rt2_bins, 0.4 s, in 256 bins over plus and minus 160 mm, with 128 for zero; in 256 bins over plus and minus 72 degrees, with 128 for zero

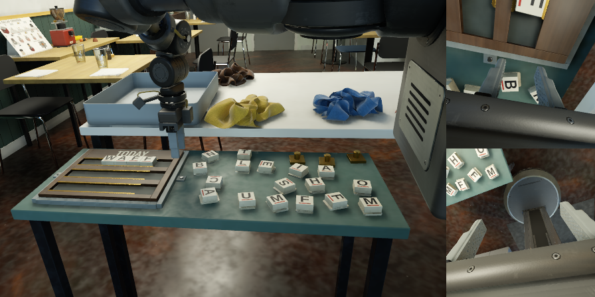R 315 43 330, 0 0 -100, 0 -100 0, 110. L 466 607 61, 1 0 -100, 100 9 1, 44. Base. Camera -294 274 437, 87 24 -42, 25 -97 -5

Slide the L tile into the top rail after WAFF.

0 128 128 128 128 128 128 0 140 47 126 128 128 126 154 128 128 128
